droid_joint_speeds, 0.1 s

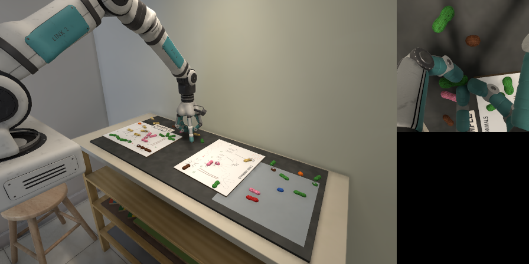R joints 0 48 85 -3 46 -114, 679 -12 47, 3 -4 -100, -44 90 -5, 12, tips 0 -13 133, 108 -35 133, 8 11 132, -9 12 133, -104 -34 136. Torso joints 669. Base. Camera -5 -543 453, 74 52 -43, 58 -81 3

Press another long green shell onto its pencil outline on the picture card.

[0.38, 0.03, -0.04, -0.10, 0.07, 0.47, 0.94, 0.000, 0.000, 0.000, 0.000, 0.000, 0.000, 0.000, 0.000, 0.000, 0.000, 0.000, 0.000, 0.000, 0.000, 0.000, 0.000, 0.000, 0.000, 0.00]
